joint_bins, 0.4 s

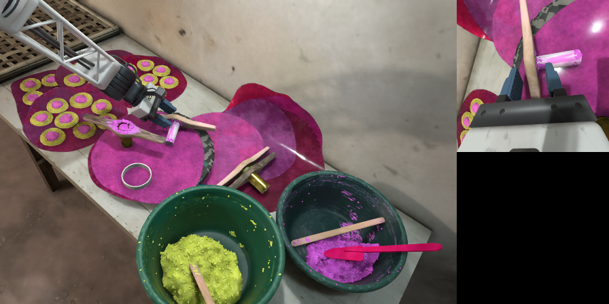R joints -16 36 6 103 -77 45 -35, 930 124 87, 46 -58 -67, -87 -47 -18, 43. Camera 415 -435 857, 54 34 -77, 63 -77 10

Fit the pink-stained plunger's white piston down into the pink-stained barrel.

128 128 128 128 128 128 128 84
